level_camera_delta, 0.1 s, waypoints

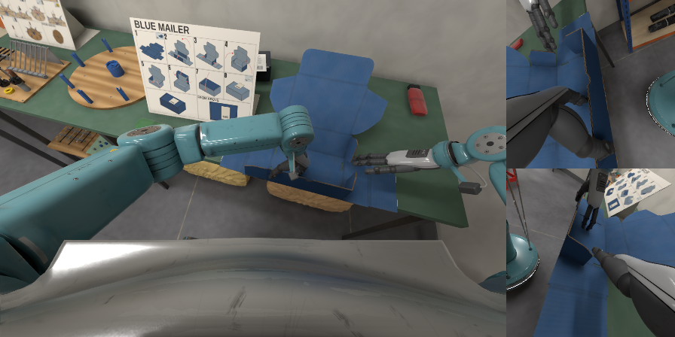R 396 503 215, 9 97 -21, -75 20 63, 30, tips 56 104 74, 27 143 97, 5 154 101. L 91 520 250, -45 89 -5, -85 -44 -28, 96, tips 22 -7 124, 22 -116 120, 2 -125 122. Base. Head 0 63. Camera 1367, 0 89 45, 100 0 0

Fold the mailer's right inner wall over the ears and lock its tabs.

R528518487512496504499t500500500i500500499m500500500 L493510499497500506499t499498500i500498500m503502502 B500500500 E500500
